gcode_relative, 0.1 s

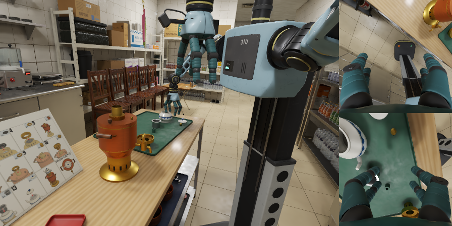R 209 -524 133, 0 1 -100, -51 86 1, 64, tips 19 -40 131, 19 40 131, -19 40 131, -19 -41 131. L 361 195 465, 0 0 -100, 0 -100 0, 112, tips 19 66 131, 19 -66 131, -19 -66 131, -19 66 131. Base. Camera 532 629 510, -24 -92 -31, -97 24 5

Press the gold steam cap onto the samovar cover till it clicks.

T1 G91 G1 X-12.5 Y-7.6 Z-10.5 A0.0 B0.0 C0.7 S64.0
